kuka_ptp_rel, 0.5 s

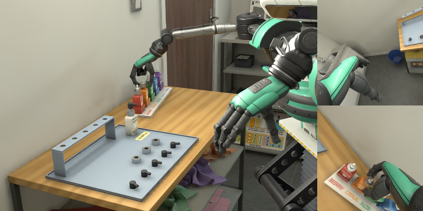R joints 69 98 -68 89 86 -48 13, 466 -605 110, -2 0 -100, 95 -30 -2, 37, tips 15 21 124, 23 73 126, 7 73 125, -10 40 65, -22 39 57. L joints 1 70 47 133 80 -101 28, 370 363 275, 0 0 -100, -100 0 0, 96, tips 15 12 123, 21 -106 124, 4 -106 125, -13 -107 122, -28 -104 102. Torso joints 230. Base. Camera 653 1094 636, -14 -93 -34, -99 16 -3

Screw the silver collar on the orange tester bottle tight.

R: PTP_REL {A1 4.06, A2 -13.60, A3 2.86, A4 -28.88, A5 30.33, A6 -24.59, A7 -72.15}
R: GRIP(37.5)
R: SET_little({little_x -0.9, little_y 0.2, little_z 1.0})
L: PTP_REL {A1 -0.02, A2 -0.02, A3 -0.01, A4 -0.04, A5 -0.02, A6 0.02, A7 -0.05}
